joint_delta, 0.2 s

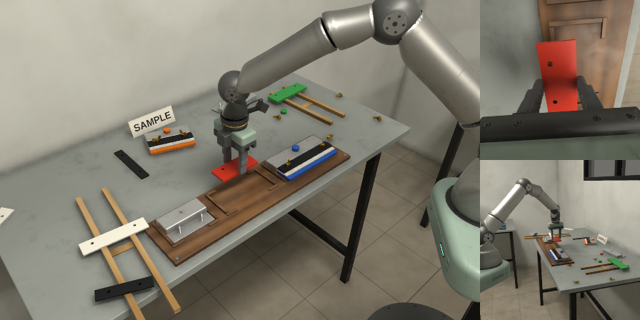R joints 10 44 9 82 -8 54 130, 642 -47 83, 0 0 -100, -78 63 0, 49. Torso joints 535. Camera 481 813 768, 13 -78 -61, -99 -17 0

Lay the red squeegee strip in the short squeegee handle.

R443523500450500527556490
